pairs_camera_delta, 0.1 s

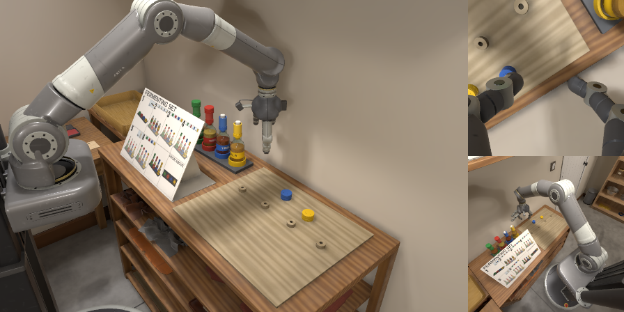R 110 -51 1299, 2 84 54, 2 -54 84, 54, tips 0 -40 176, 30 124 157, 0 37 178, -30 124 157. Base. Camera 796, 1 -86 -50

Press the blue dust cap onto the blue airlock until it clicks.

position x=+28 y=+42 z=-14 rotation rx=-0.1 ry=-0.4 rz=+0.6 grip=+1 thumb thumb_x=+0 thumb_y=+0 thumb_z=+0 middle middle_x=+0 middle_y=+0 middle_z=-1 ring ring_x=+0 ring_y=+0 ring_z=+1 | base forward=+0 left=+0 turn_left=+0.0
